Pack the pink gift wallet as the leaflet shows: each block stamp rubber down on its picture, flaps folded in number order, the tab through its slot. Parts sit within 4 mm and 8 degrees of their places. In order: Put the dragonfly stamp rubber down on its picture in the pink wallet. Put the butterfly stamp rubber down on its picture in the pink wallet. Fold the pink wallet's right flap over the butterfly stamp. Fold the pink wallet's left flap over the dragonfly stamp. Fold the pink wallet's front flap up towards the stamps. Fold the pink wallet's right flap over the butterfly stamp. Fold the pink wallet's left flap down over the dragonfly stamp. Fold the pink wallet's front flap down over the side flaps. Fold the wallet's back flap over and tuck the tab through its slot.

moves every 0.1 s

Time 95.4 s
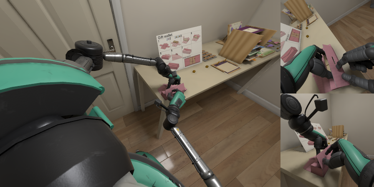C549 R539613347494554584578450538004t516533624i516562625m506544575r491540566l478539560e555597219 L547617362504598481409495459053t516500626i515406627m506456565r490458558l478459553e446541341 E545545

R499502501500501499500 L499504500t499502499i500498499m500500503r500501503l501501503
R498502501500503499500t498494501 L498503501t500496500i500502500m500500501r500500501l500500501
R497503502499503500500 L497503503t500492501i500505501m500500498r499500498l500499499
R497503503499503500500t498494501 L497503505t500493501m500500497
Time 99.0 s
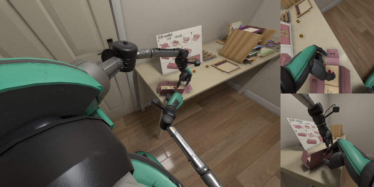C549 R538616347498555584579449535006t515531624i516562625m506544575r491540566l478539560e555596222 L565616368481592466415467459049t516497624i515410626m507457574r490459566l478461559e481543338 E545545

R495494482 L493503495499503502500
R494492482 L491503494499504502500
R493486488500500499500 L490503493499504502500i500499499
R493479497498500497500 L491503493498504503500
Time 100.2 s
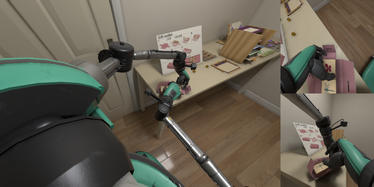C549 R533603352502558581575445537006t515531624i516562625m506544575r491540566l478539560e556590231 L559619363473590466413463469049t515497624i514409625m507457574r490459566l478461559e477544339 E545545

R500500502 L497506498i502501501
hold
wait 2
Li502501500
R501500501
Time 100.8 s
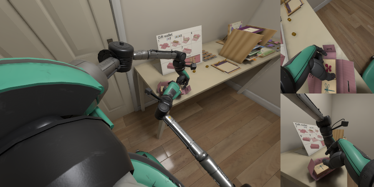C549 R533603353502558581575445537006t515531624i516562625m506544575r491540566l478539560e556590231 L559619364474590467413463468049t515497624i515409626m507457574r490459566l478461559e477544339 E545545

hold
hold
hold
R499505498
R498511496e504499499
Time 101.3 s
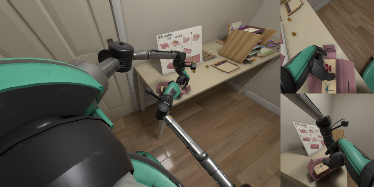C549 R533604353502558581575445537006t515531624i516562625m506544575r491540566l478539560e556590231 L559619364474590467413463468049t515497624i515409625m507457574r490459566l478461559e477544339 E545545

R498516493e508497500
R499516493e511495501
R499517492e510496501
R500516492e506498499
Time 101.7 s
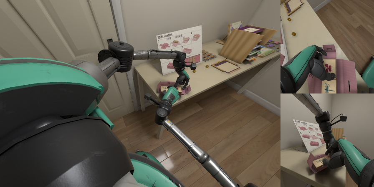C549 R532610350502558582575445537006t515532624i516562625m506544575r491540566l478539560e559588231 L559619364474590467413463468049t515497624i515409625m507457574r490459566l478461559e477544339 E545545

R500515494
R499514497
R499515500
R500514502 Li502502500
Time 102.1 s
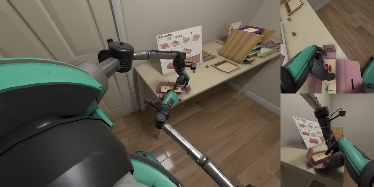C549 R532616348502558581575445537006t515532624i516562625m506544575r491540566l478539560e559589231 L559619364474590467413463468049t515497624i515409625m507457574r490459566l478461559e477544339 E545545

R501514504
R501514505
R501514506 L498505499
R500514506 Li500498501
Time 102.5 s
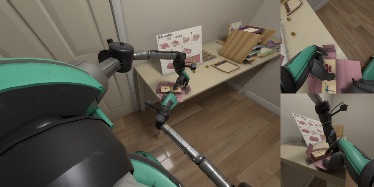C549 R532622350502558581575446537006t515532624i516562625m506544575r491540566l478539560e556589232 L559619363473590466413462469048t515497624i517412625m507457574r490459566l478461559e477544339 E545545

R500511506
R501509504 Li499497500
R501505503t499498501 Li499496500
hold
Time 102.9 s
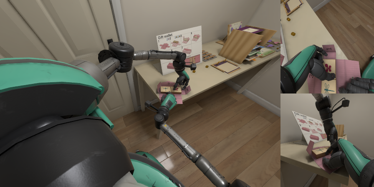C549 R532625352502558582575445537002t517535623i516562625m506544575r491540566l478539560e554589233 L559619363473590466413462469048t516497624i516411626m507457574r490459566l478461559e477544340 E545545

Rt497495502 Li499496500
Rt496494502
Rt496493502 Li499495499
R501502502501500498500t495492501
R500501502503500494500t495491501 Li500494499
R499501503505500489500t495490501 L498505501
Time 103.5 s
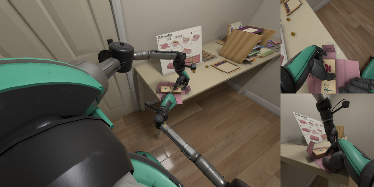C549 R532625352504556583573442536003t516535624i516562625m506544575r491540566l478539560e554589234 L559619363473590466413462469048t515497624i515411625m507457574r490459566l478461559e477544340 E545545

R498502503507500486500t495490501
R498504502508500486500
R498506501508500487500e483501504 Li499494499
R500506499506500490500t496490502e486503501
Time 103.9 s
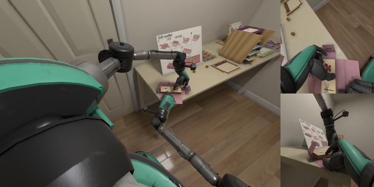C549 R531624353513546588561426529004t515534623i516562625m506544575r491540566l478539560e549589236 L559619363473590466413462469049t515497624i515410625m507457574r490459566l478461559e477544340 E545545

R502506497e494504497
R505505494t495488502e502505493 L499505501
R508505490e507508488 Li499494500
R509505488t493487502e510508486
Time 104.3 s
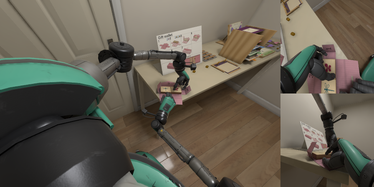C549 R532624350515542589558423527003t517534624i516562625m506544575r491540566l478539560e549591233 L559619363473590466413462469049t515497624i515410625m507457574r490459566l478461559e477544339 E545545

R509505488t492486502
R508504491 Li499493499
Rt490486502
Rt490486501
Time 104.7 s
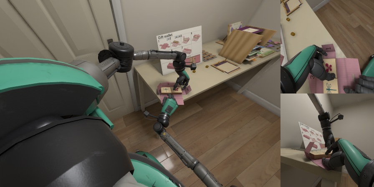C549 R534624347514542589558423527005t518533625i516562625m506544575r491540566l478539560e552592230 L559619363473590466413462469049t515497624i515410626m507457574r490459566l478461559e477544340 E545545

Rt489486501
Rt488486501
Li499492498
R502506499500500499500t487486500 L499505501
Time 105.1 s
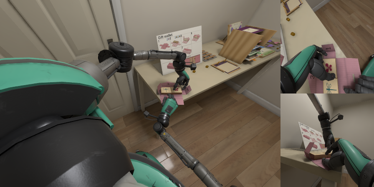C549 R534624347514542590558423527005t518532625i516562625m506544575r491540566l478539560e552592230 L559619363473590466413462469049t515497624i515410625m507457574r490459566l478461559e477544340 E545545

R503508498502500498500t487486500 L499504501
R503508498503501498500t487486500 L499503500
R504508497502501499500t486485500
R505508496
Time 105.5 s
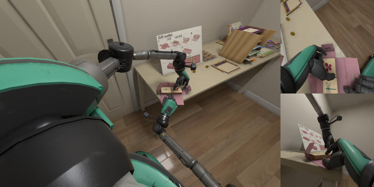C549 R534624347515538591558421523005t516533624i516562625m506544575r491540566l478539560e551592231 L558619363472590466413462469050t515497624i515408625m507457574r490459566l478461559e477544340 E545545

R507508494500500499500t486484500 L500503501i499494500
R509508491
R512508488t486484500 Li499495500
R514509487
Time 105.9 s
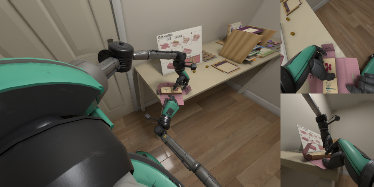C549 R536624344515537592558421523005t516532624i516562625m506544575r491540566l478539560e553593229 L558619363472590466413462469050t515497624i514408626m507457574r490459566l478461559e477544340 E545545

R515509486t486484500
R516509486 Li500496499
R516509486t485483500
R515509488
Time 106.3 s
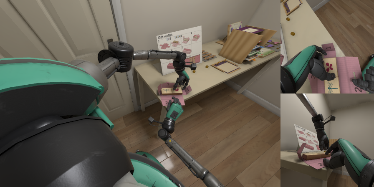C549 R540624340515537592558421523004t514533624i516562625m506544575r491540566l478539560e559594224 L558619363473590466413462469051t515497624i514406625m507457574r490459566l478461559e477544340 E545545

R512509491 Li500498500
R510509493 Li500499500
Rt488481501 Li500499500
Li499500500
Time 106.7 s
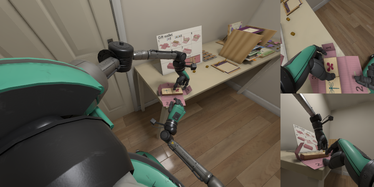C549 R542624337515537592558421523005t515533624i516562625m506544575r491540566l478539560e561594221 L559619363473590466413462469051t515497624i515406625m507457574r490459566l478461559e477544340 E545545

Li500501500
hold
Rt486481500 Li500502500
R503508499 L498502497
R502507499 L497500493
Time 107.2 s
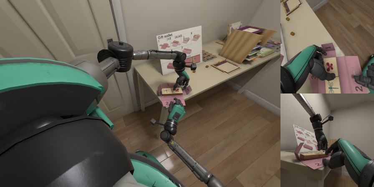C549 R542624337515537592557421522005t516532624i516562625m506544575r491540566l478539560e561594221 L558619362472590466413462469050t515497624i515407625m507457574r490459566l478461559e477544340 E545545

R502506500t486481500 L496500491i500503501
R501506500 L497499491
R501506500t487481500 L496500493
L497500495
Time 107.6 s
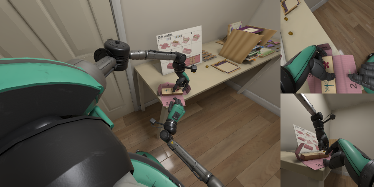C549 R541623338515537592557421523006t513532624i516562625m506544575r491540566l478539560e561594221 L556619358472590466413461469049t515497624i515410626m507457574r490459566l478461559e473543341 E545545

L496501498i500499499
L497501499
Rt490481500 L497501500
L497501501
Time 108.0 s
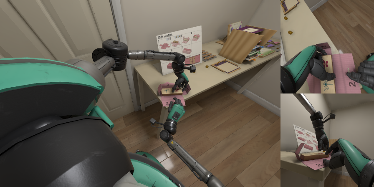C549 R541623338515537592557421523006t513531624i516562625m506544575r491540566l478539560e561594222 L555619358472590466413461469050t516497624i515408625m507457574r490459566l478461559e471543341 E545545

Rt491481501
L498501501i501502501
Rt492481501
hold
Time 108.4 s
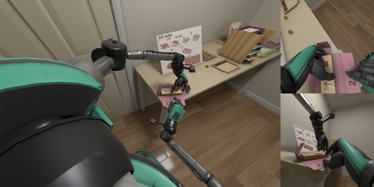C549 R541623338515537592557421523007t513531624i516562625m506544575r491540566l478539560e561594222 L554619358472590466413461469050t515497624i516408626m507457574r490459566l478461559e471543341 E545545

Rt493481501
Li500502500
hold
Li499502500
Rt493482501 Li499502500
L501501501
Rt494482501
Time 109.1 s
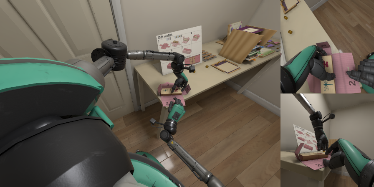C549 R541623338515537592557421523007t514531624i516562625m506544575r491540566l478539560e561594222 L554619358472590466413461469049t515497624i515410625m507457574r490459566l478461559e471543341 E545545

hold
hold
R502505501496499500500 L501496502i500500501
R502503502494498501500t494482501 L502492503i500499500
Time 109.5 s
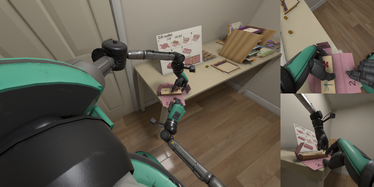C549 R542623338514540591557422525007t514531624i516562625m506544575r491540566l478539560e561594221 L554618358472590466413461469049t516497624i515410626m507457574r490459566l478461559e471543341 E545545

R503502503491496503500 L502487505499500499500
R505502505489495504500 L499485507498500498500t499503500i500497499
R508502508487494504500t495484502 L493483515496501495500e491495502
R511503512486494504500 L488484522494502492500i500497500e488498502
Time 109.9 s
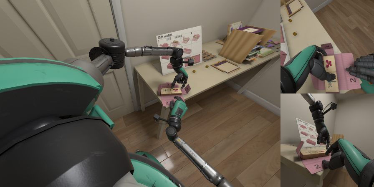C549 R543623340505553584559430540011t514527625i516562625m506544575r491540566l478539560e566593219 L553611362475590463411464472053t515500624i515408625m507457574r490459566l478461559e469541342 E545545

R513503513488494504500t496488501 L483490527493502490500t500503500i500496500
R514504512491495503500t495488501e514490505 L479497526492501489500t500501500i500498500
R516504510494497501500t495489501 L473502525492501489500t500505500i500495500
R518505509t494492501 L468504523492502490500t500502500i500498500
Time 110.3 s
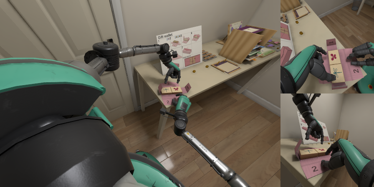C549 R548623344498562578559437551012t517525626i516562625m506544575r491540566l478539560e572589220 L544610372488588454406475477059t515503624i515403625m507457574r490459566l478461559e463544342 E545545

R520505508t492494500 L465507520492502490500t500506500i500494500
R519505507t492494500 L464508515492502490500t500502500i500499500
R518504506t492495500 L462511508492502490500t500506499i500494499
R515503505t492495500 L463514503492502490500t500502500i500499500
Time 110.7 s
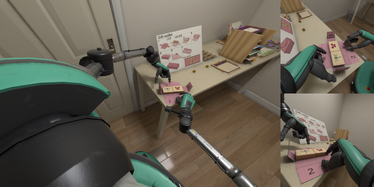C549 R554623346498562578559438551010t516528625i516562625m506544575r491540566l478539560e573588221 L530613377499584445403487482066t515508624i515398625m507457574r490459566l478461559e455549341 E545545

R511503503500501500500t492495500 L466518500493501491500t501505499i501495499
R507504502t492496500 L473519498494501493500
R504504500t493496500 L482518493
Rt493497500 L490516488e489502498
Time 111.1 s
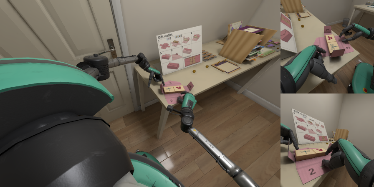C549 R556623347498562578560438551009t515529625i516562625m506544575r491540566l478539560e574587221 L520620375505580440402494483070t515512623i515396624m507457574r490459566l478461559e449554339 E545545

R503504500 L496513488t500501500
R502504500 L499510491
R502505500t494497500 L500509495
R502505500t495497500 L500506498
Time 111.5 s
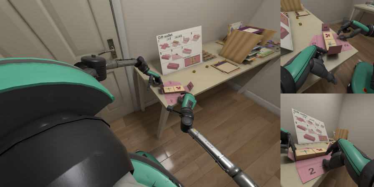C549 R556624347498562578560438551007t514531625i516562625m506544575r491540566l478539560e574587221 L519623372505580440402494483071t515513623i516395624m507457574r490459566l478461559e446554338 E545545

R503505500 L501506498
Li499499499
Li498499499
hold
Rt496495501
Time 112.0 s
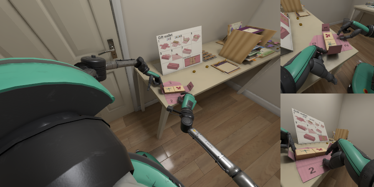C549 R556624347498562578560438551005t514532624i516562625m506544575r491540566l478539560e574587221 L520624372507580440402495483071t515512623i516396624m507457574r490459566l478461559e446554338 E545545

R502501501 L500502500i498497499
R502496500t496494501 L499498502
R505493503 L501497506498500502500i497497499
R509494506 L504498510497499500500
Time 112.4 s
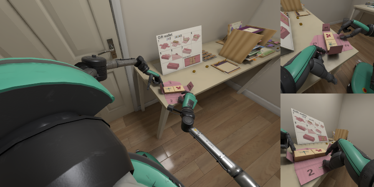C549 R557622347499562578560438551010t511528625i516562625m506544575r491540566l478539560e574587221 L519623373506579439402494483072t515512623i514393623m507457574r490459566l478461559e447554338 E545545

R512497510t499498500e503493508 L507499511496498499500i499500500
R516499513t503502500 L508500510496498499500i501501500
R516500513t504504500 L507501507496499499500i502501501
R511501509 L505503504
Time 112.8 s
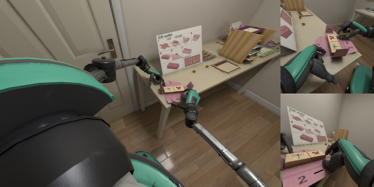C549 R563622352498562578559438551008t514530625i516562625m506544575r491540566l478539560e574585224 L522623377509575435402495481072t515513623i515394623m507457574r490459566l478461559e456557338 E545545

R506503505t502503499 L503505502
R504505503 L501506501
R502506502 L501506500
R501505501
